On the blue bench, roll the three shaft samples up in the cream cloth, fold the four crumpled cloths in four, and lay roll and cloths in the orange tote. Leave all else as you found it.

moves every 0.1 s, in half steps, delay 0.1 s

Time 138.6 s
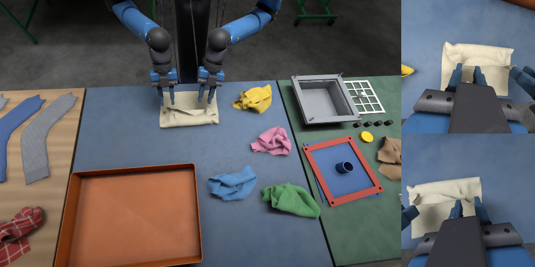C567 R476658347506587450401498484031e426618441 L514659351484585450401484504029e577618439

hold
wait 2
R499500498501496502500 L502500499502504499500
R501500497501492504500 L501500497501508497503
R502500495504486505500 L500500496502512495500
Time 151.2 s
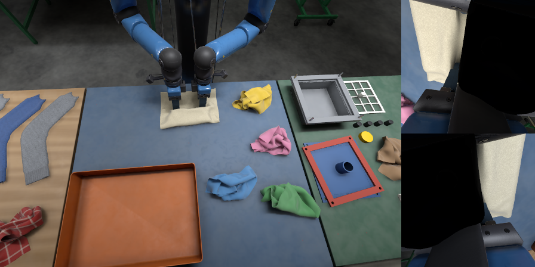C567 R483675357502599487513487402040e435623428 L512675360501599487487513598040e565623426

R500504494503500501505 L501502493503500501505
R501504493503500501500 L501502493502500499500
R501504493 L501502493502500499500
R501502493502500499500 L501502493502500499500
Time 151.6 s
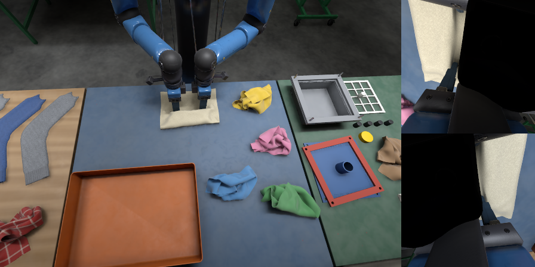C567 R483675355501599489513489401050e437623426 L512675359501599489487511599050e564623425

R500502494502500499500 L501502493502500499500
hold
R499502498
hold
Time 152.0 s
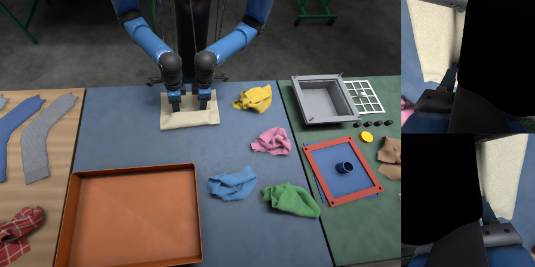C567 R483675354501600490513490401050e438624425 L512675358501600491487509599050e562623424

hold
R501498502 L500496500
R500494504 L500492504500500500500
R496492512503500501500 L501492514503500501500
R494492522507500501500 L503492525505500502500
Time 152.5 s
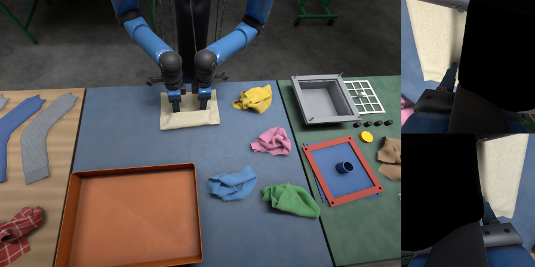C567 R483674355501600491513491401050e437624426 L512674359501600491487509599050e563623424

R492494529509500501500 L506496530507500501500
R490498530509500501500 L508500531509500501500
R492502529509500501500 L507502529509500501500
R493504526507500501500 L507504527509500501500
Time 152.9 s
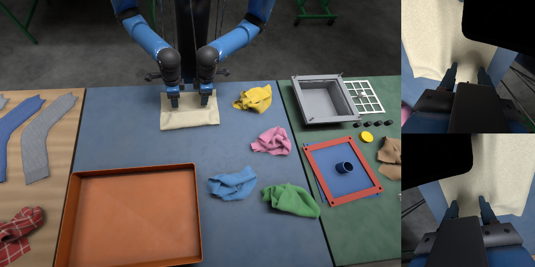C567 R481673361500600497513497401050e436623427 L514673365500600497487503599050e565623427

R494508517504500500500 L506506519
R499510507 L501508508
R501508502 L499508503
R500504500 L500506500
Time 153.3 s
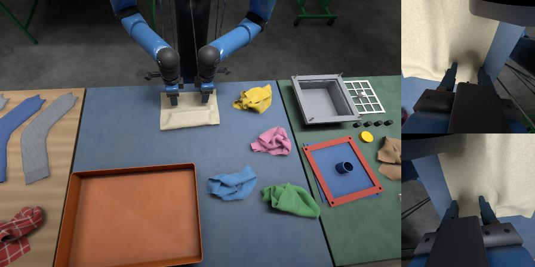C567 R481675364500600500513500401050e435623429 L514675368500600500487500599050e567622429

R499504498 L500504500
R500504500 L500504500
hold
R500502500
hold
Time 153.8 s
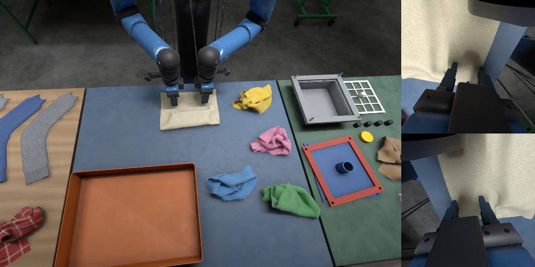C567 R481676364500600500513500401050e435623429 L514675368500600500487500599050e567622429

hold
R500502500500500500495 L500502500500500500493
hold
R500502500500500500493 L500502500500500500493
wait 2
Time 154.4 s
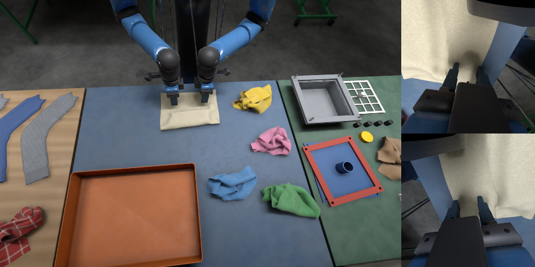C567 R481676364500600500513500401043e435623429 L514675368500600500487500599043e567622429

hold
R499502498500500500495 L499502498500500500495
L501502497
R500502496500500500494 L500502496500500500490
L500502496
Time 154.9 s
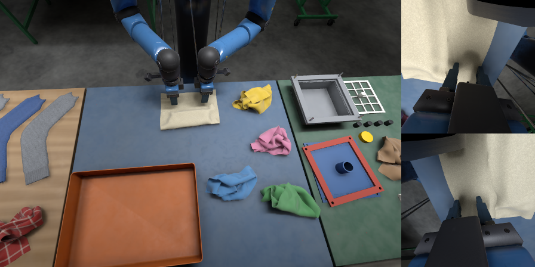C567 R481676364500600500513500401038e435623429 L514675368500600500487500599043e567622428

R500502496500500500495 L500502496500500500494
R500502494 L501502493
R501502493500500500495 L501502493500500500495
hold
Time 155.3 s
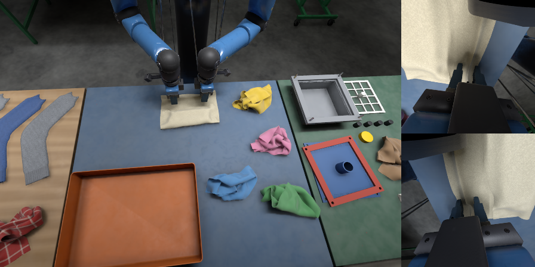C567 R481676363500600500513500401027e435623428 L514675367500600500487500599027e566622428

R500502496498500501494 L500502496500500500494
R500502494 L500502496
R500502494500500500495 L500502496500500500495
R500502494 L502502495
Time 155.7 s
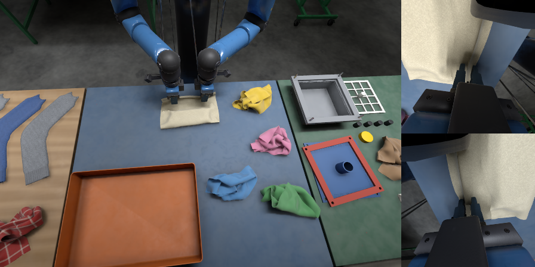C567 R481676362500600500513500401012e436623428 L515675366500600500487500599012e565623428

R500502496500500500494 L502502495500500500494
R500502496500500500494 L500502496500500500494
R500502494 L500502496
R501502491 L501502491
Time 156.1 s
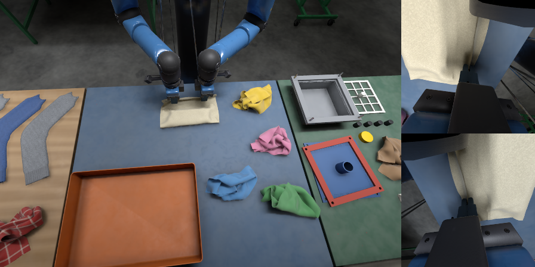C567 R481676361500600500513500401003e437623427 L515675365500600500487500599003e565623427

R501502491 L502502488
R501502493
hold
hold
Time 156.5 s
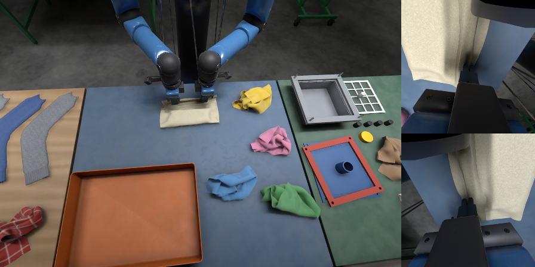C567 R481676360500600500513500401003e437623426 L515675364500600500487500599003e564623427

hold
R499498498 L501498497
R499494498 L501494497
R500488496 L501488497
R500482496500500500495 L500482496
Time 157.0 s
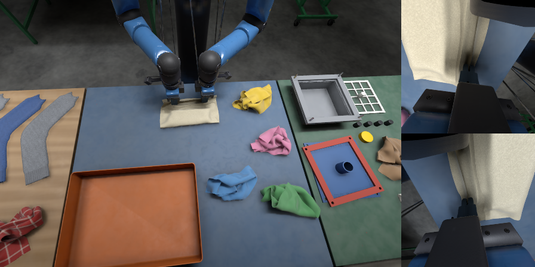C567 R481675359500600500513500401002e438624426 L515675364500600500487500599002e564623427

R501476491 L501476491
R501474487 L501472487
R501474482 L503474481
R502476478 L504476477
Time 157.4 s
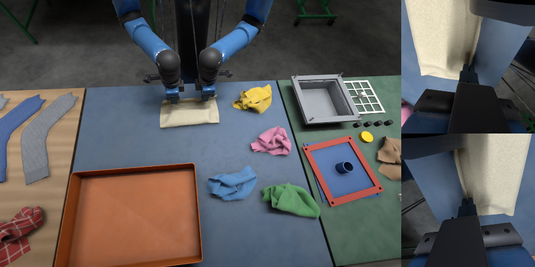C567 R481670357500600500513500401002e439624424 L515670362500600500487500599002e562623425

R503480475 L503480475
R504484473 L505484474
R503486471 L503488471
R503488471 L503490471
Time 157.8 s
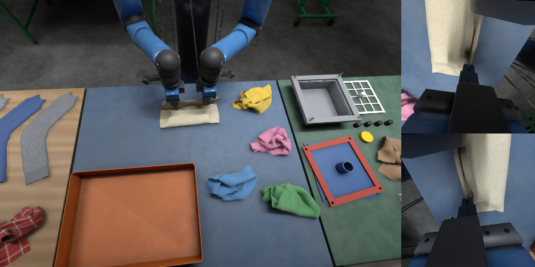C567 R482666352500600500513500401002e442624419 L516666356499600500487500599002e559624422

R505494470 L503492469
R504498468 L504498468
R504502468 L505504470
R503506471 L505506470
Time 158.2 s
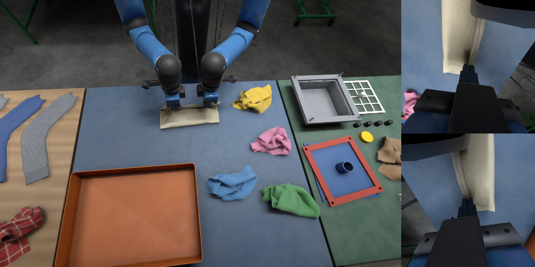C567 R483664345500600500513500401002e446625413 L517664350500600500487500599002e555625417

R503512471 L503510471
R502516473 L503516475
R503514480 L503516480
R502512484 L502512484
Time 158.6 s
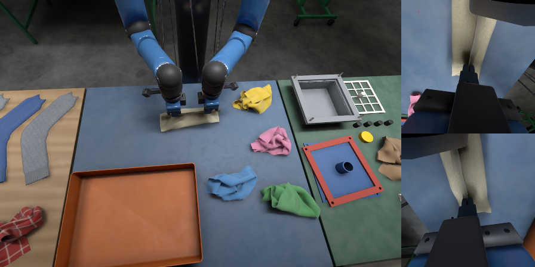C567 R484667339500600500513500401002e448624408 L518667343500600500487499599003e553625413

R502510488 L502510488
R501506493 L501506493
L501502497
R500502500
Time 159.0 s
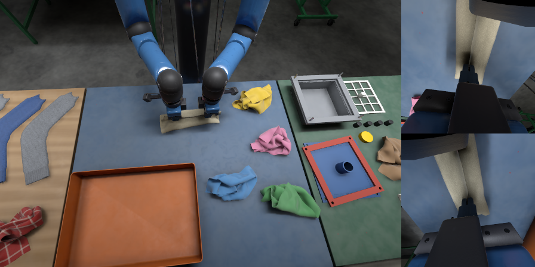C567 R484669336500600500513500401002e449624406 L518669341500600500487500599003e552625411

hold
hold
R500502500 L500502496
R499504498 L501504491
R499506498 L500504489
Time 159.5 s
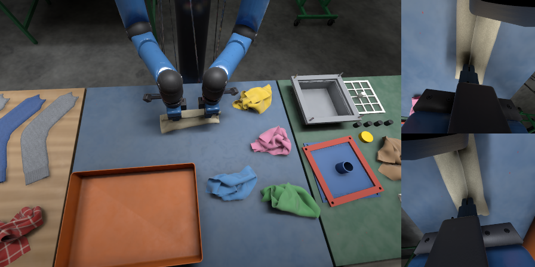C567 R484669336500600500513500401002e449624406 L518669340500600500487500599003e552625411

R499506498500500500510 L501504491500500500508
R499504498500500500508 L501502493
L501502497
hold
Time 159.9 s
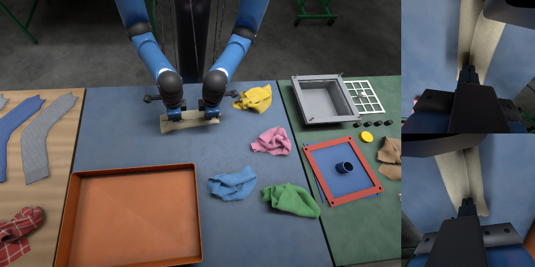C567 R484670336500600500513500401002e449624406 L518670338500600500487500599010e552625409

hold
hold
R500502500500500500510 L500502500500500500510
R500502496 L501502497
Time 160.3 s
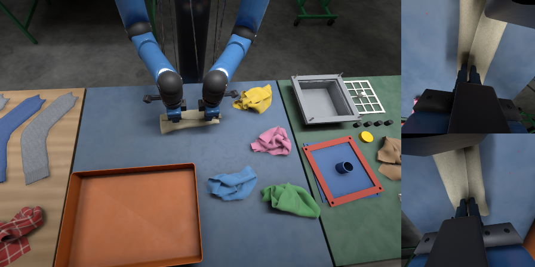C567 R484670336500600500513500401010e449624406 L518670338500600500487500599010e552625409

R501500493500500500520 L501502493500500500510
R502500488 L502502488
R502502488 L501502487
R502502488 L501502487
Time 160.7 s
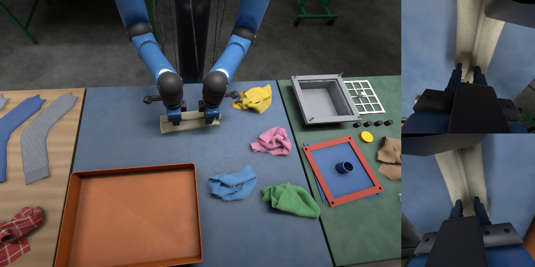C567 R484670334500600500513500401030e450624405 L518670337499600500487500599030e551625409

R502500488 L502502488
hold
hold
hold
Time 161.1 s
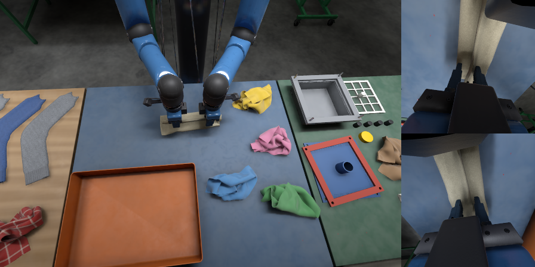C567 R485670332500600500513500401030e450624403 L519670335499600500487500599030e551624407

L500500500
hold
hold
hold
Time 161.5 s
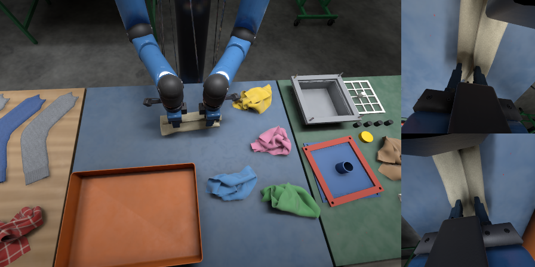C567 R485670332500600500513500401030e450624403 L519670335500600500487500599030e551624407

R500502496 L500500496
R500502489 L501500491
R501500482 L501500487
R503500480 L503500480
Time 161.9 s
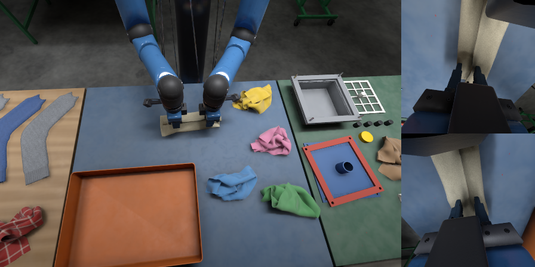C567 R485670331500600500513500401030e451624403 L519670334500600500487500599030e550624406

R504500477 L504500477
R503500475 L504500477
R503500475 L503498480
R504500477 L503498480
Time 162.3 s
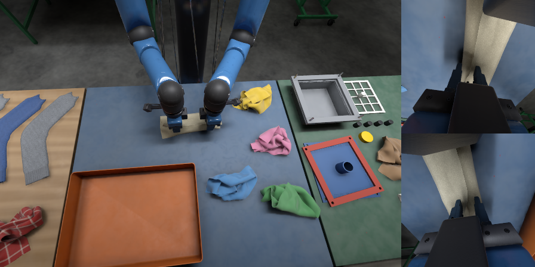C567 R485670326500600500513500401030e453623398 L519670329499600500487499599030e549624403

R504500477 L503500480
R504498477 L502500478
R504498477 L502500478
R503500475 L504500479
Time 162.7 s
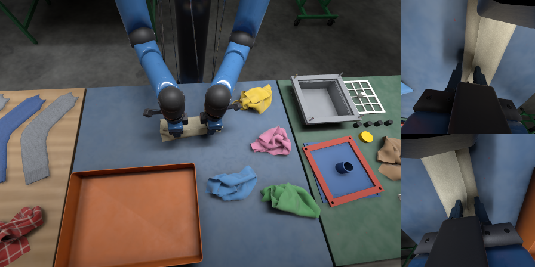C567 R486670321500600500513500401030e454622394 L520670325499600500487500599030e548623398

R503502475 L503502480
R504504477 L503504480
R503508480 L503508480
R503510480 L503508480
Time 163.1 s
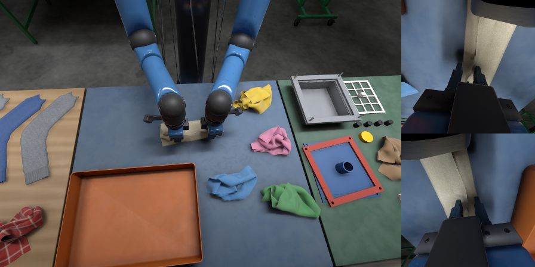C567 R487671316500600500513500401030e456620388 L521671320500600500487499599030e547622394

R502512484 L503508486
R502510488 L501508491
L500508496
hold
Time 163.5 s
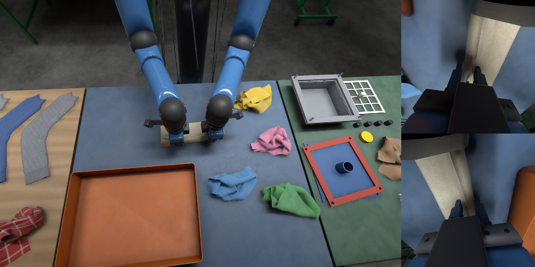C567 R487671313500600500513500401030e457619386 L521671317499600501487499599030e546622392

hold
hold
hold
hold
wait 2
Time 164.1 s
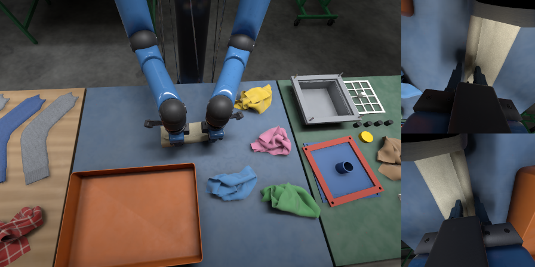C567 R487671312500600500513500401030e457619385 L521671317499600501487499599030e546622392

hold
hold
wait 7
R500504500 L499504498
R500500500 L499500498
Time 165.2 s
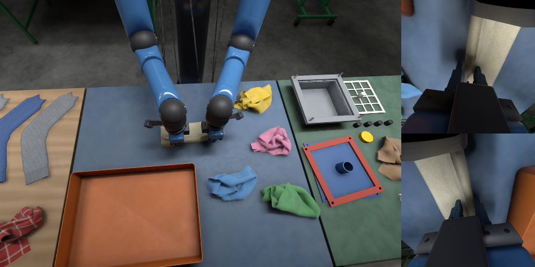C567 R487671312500600500513500401030e457619386 L521671317499600501487499599030e546622392

R500498500 L500496500
R500494500 L500494500
hold
hold
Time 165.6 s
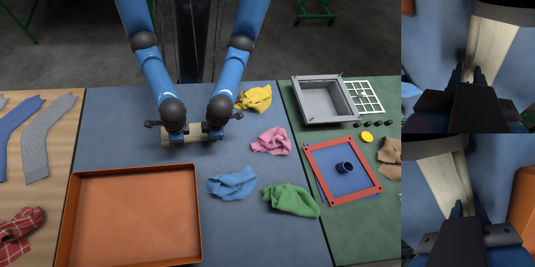C567 R487671312500600500513500401030e457619386 L521671316499600501487499599030e546622392

R500498500500500500490 L501498502500500500492
R500500500500500500490
R500500500500500500490 L500500500
hold
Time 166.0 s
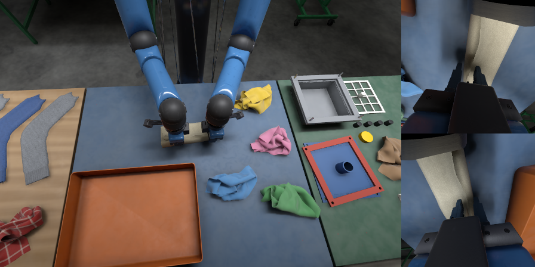C567 R487670312500600500513500401020e457619386 L521670317500600501487499599030e546622392

hold
hold
R500500500500500500490 L500500500500500500490
R499500503500500500490 L499500503500500500490
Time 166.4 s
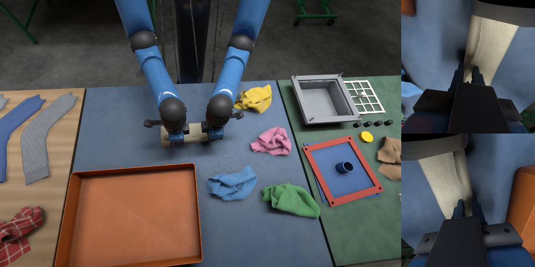C567 R487670312500600500513500401014e457619386 L521670317500600500487499599016e546622392

R499504507500500500494 L499502507500500500493
R499504509500500500494 L499502509500500500494
R498510512 L500510511
R498512512 L500510511
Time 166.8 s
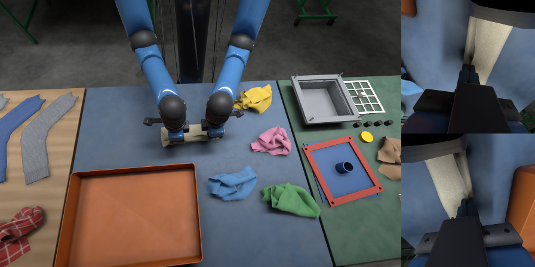C567 R487669313500600499513499401005e457620386 L521669318499600500487500599006e546622392

R498512512 L500510511
R497514510503500501490 L501510508
hold
hold
